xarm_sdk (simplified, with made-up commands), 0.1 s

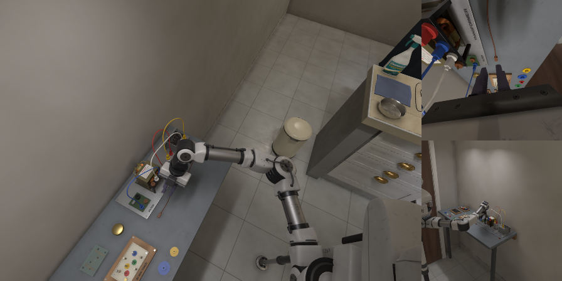R 790 -116 111, 16 46 -87, -98 2 -17, 19. Base. Camera 575 115 960, 15 -53 -84, -92 -38 7
arm.set_servo_cartesian([789.7, -116.1, 110.7, -168.7, 26.9, -85.7])
arm.set_gripper_position(148)
base.move(0.0, 0.0, 0.0)

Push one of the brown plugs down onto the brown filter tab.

arm.set_servo_cartesian([797.7, -66.2, 91.2, -177.0, 35.8, -97.6])
